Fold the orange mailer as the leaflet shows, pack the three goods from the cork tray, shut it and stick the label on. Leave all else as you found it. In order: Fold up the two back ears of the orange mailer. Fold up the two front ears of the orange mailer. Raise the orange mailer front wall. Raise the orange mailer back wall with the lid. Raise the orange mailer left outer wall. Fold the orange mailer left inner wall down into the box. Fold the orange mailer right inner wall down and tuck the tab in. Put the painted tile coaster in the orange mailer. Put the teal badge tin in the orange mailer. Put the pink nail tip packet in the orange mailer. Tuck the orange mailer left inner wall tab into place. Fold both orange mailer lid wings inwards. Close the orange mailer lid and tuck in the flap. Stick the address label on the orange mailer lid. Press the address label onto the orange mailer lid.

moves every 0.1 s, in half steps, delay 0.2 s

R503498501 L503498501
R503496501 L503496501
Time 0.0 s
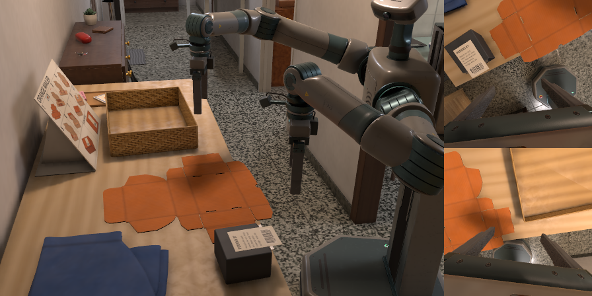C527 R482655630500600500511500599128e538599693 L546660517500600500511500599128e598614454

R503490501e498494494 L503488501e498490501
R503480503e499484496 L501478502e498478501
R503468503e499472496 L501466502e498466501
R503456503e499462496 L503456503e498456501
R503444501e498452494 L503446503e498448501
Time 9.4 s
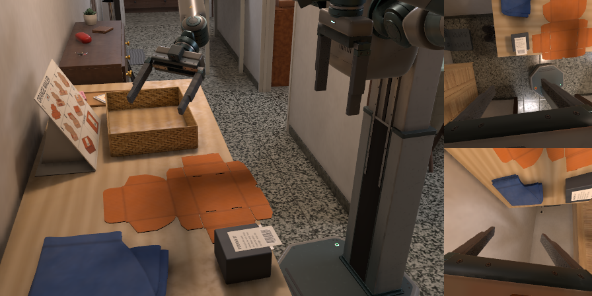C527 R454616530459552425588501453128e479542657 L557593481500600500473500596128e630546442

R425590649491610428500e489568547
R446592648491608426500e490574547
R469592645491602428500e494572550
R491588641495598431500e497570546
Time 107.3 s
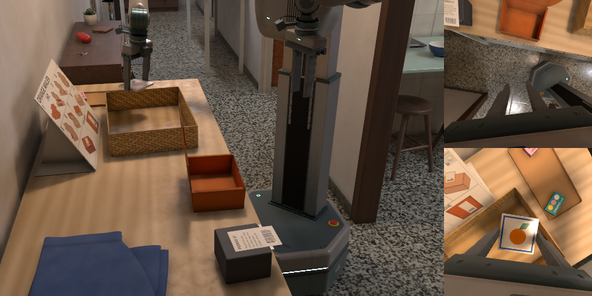C527 R418664703488599507549500587100e417573777 L558626582500600500451500587044e637533566

R598492393500484500500
R598494393500484500500e477532352
R598494393500482500500
R598492393498482501500
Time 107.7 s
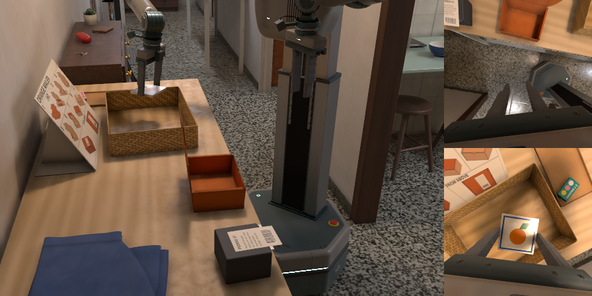C527 R435663683487599506540500592100e412579755 L558626582500600500451500587044e637533566

R598492393497482499500
R598492393497482499500e512524345
R598494393499484498500
R598492393500484500500
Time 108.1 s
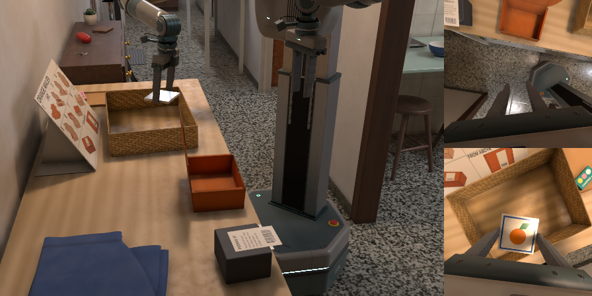C527 R448663667486599505532500595100e411584730 L558626582500600500451500587044e637533566

R598492395500484500500
R598492393498482501500
R596492394498482501500e555508356
R593494393497482499500
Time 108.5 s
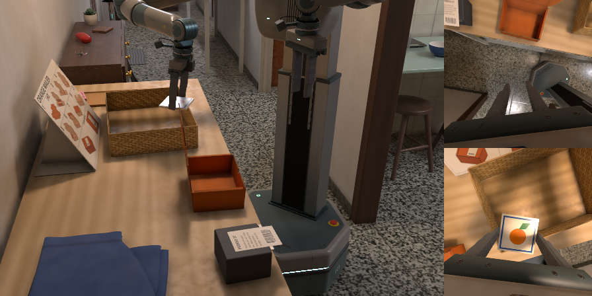C527 R463662649486599504523499597100e416587705 L558626582500600500451500587044e637533566

R587498388499482498500
R580504385499482498500
R570508378498484501500
R557512372498484501500
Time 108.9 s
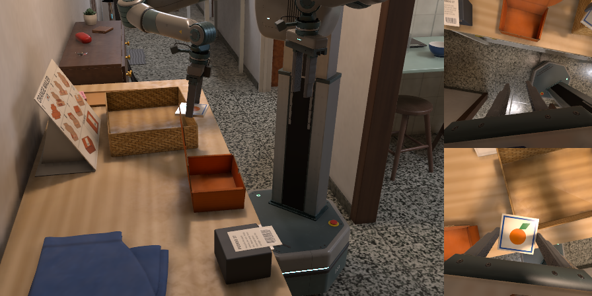C527 R478662631486599502513499599100e425588683 L558626582500600500451500587044e637533566

R545518368498484501500e580504402
R535522364497484499500e579502411
R526526363496484500500e579500417
R521528363496484500500
